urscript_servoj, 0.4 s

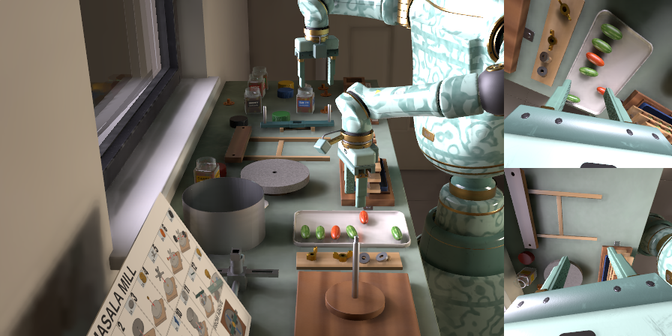R joints 98 56 -82 129 136 -121 31, 377 -226 229, -1 -2 -100, -99 12 0, 71. L joints 96 49 -103 104 113 -91 76, 478 246 110, 0 -1 -100, -10 -99 1, 61. Torso joints 320. Base. Camera 1072 1487 774, -26 -88 -40, -95 29 -4
servoj([1.7059, 0.9831, -1.4325, 2.2480, 2.3758, -2.1051, 0.5390]) # right
rq_move(91) # right
servoj([1.6778, 0.8634, -1.7944, 1.8095, 1.9696, -1.5848, 1.3245]) # left
rq_move(113) # left
set_torso([0.320])
set_base([0.000, 0.000, 0.0000])

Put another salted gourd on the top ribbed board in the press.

servoj([1.6874, 1.1689, -1.3456, 2.1451, 2.4390, -2.1695, 0.1847]) # right
servoj([1.5835, 0.8385, -1.7993, 1.7615, 1.8638, -1.5018, 1.2859]) # left
